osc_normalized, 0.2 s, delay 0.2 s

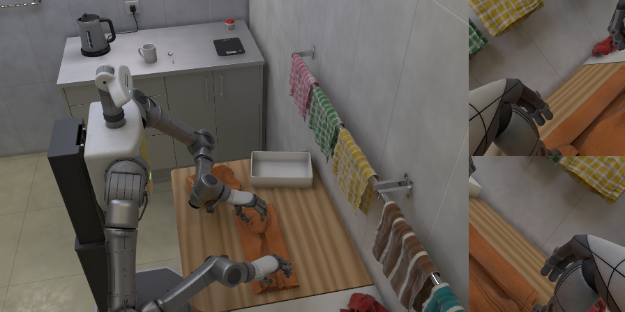R 515 -350 82, 41 10 -91, 88 24 42, 44, tips 14 21 134, 25 81 135, 7 81 135, -11 82 131. L 494 -91 95, 36 -9 -93, -89 25 -37, 45, tips 14 -20 134, 25 -81 135, 6 -82 136, -11 -81 131. Base. Camera 240 -1277 1400, 12 76 -63, 98 -18 -3

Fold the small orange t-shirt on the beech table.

[-0.054, 0.006, 0.007, -0.038, 0.079, 0.138, 0.14, 0.000, 0.000, 0.000, 0.000, 0.000, 0.000, 0.000, 0.000, 0.000, 0.000, 0.000, 0.000, 0.074, -0.176, 0.012, 0.033, 0.072, -0.140, 0.13, 0.000, 0.000, 0.000, 0.000, 0.000, 0.000, 0.000, 0.000, 0.000, 0.000, 0.000, 0.000, 0.000, 0.000, 0.000]
